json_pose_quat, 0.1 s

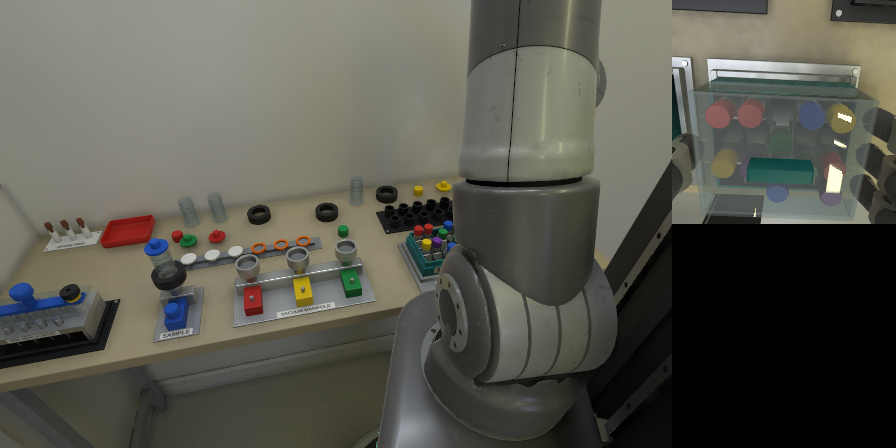R -51 -427 67, 0 0 -100, -90 -43 0, 121, tips 0 -75 175, 30 69 177, 0 69 178, -30 69 178. Base. Camera 155 247 554, 22 -75 -62, -97 -25 -4
{"arm": {"position": [-0.051, -0.427, 0.067], "rotation": [0.001, -0.847, 0.532, -0.001], "gripper": 0.121, "thumb": [0.000, -0.075, 0.175], "index": [0.030, 0.069, 0.177], "middle": [0.000, 0.069, 0.178], "ring": [-0.030, 0.069, 0.178]}, "base": [0.000, 0.000, 0.000]}

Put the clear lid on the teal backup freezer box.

{"arm": {"position": [-0.051, -0.427, 0.079], "rotation": [0.001, -0.846, 0.533, -0.002], "gripper": 0.126, "thumb": [0.000, -0.078, 0.175], "index": [0.030, 0.072, 0.177], "middle": [0.000, 0.072, 0.178], "ring": [-0.030, 0.072, 0.178]}}
